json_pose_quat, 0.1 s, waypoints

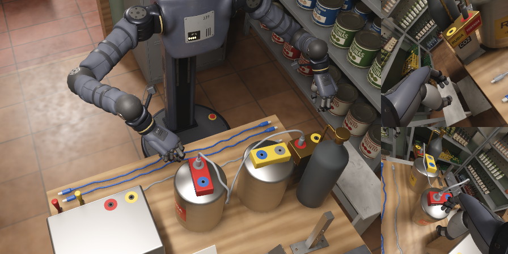R 600 -307 1109, -2 2 -100, 71 70 0, 40, tips 14 19 124, 24 74 125, 6 74 125, -10 40 66, -21 39 59. L 507 341 958, 0 3 -100, -100 -1 0, 28, tips 15 -25 124, 24 -68 125, 6 -68 126, -10 -40 66, -22 -39 59. Base. Camera 1265 -515 2165, -56 23 -80, 38 93 1
{"right": {"position": [0.600, -0.307, 1.109], "rotation": [0.011, -0.385, -0.923, -0.004], "gripper": 0.040, "thumb": [0.014, 0.019, 0.124], "index": [0.024, 0.074, 0.125], "middle": [0.006, 0.074, 0.125], "ring": [-0.010, 0.040, 0.066], "little": [-0.021, 0.039, 0.059]}, "left": {"position": [0.507, 0.341, 0.958], "rotation": [0.009, -0.712, 0.702, 0.009], "gripper": 0.028, "thumb": [0.015, -0.025, 0.124], "index": [0.024, -0.068, 0.125], "middle": [0.006, -0.068, 0.126], "ring": [-0.010, -0.040, 0.066], "little": [-0.022, -0.039, 0.059]}, "base": [0.000, 0.000, 0.000]}

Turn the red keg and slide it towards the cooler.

{"right": {"position": [0.616, -0.311, 1.104], "rotation": [-0.017, -0.279, -0.960, 0.002], "gripper": 0.041, "thumb": [0.015, 0.019, 0.124], "index": [0.024, 0.073, 0.126], "middle": [0.006, 0.075, 0.125], "little": [-0.021, 0.039, 0.060]}, "left": {"thumb": [0.015, -0.026, 0.124], "index": [0.024, -0.069, 0.126], "ring": [-0.010, -0.040, 0.067], "little": [-0.021, -0.040, 0.059]}, "base": [0.000, 0.000, -0.001]}
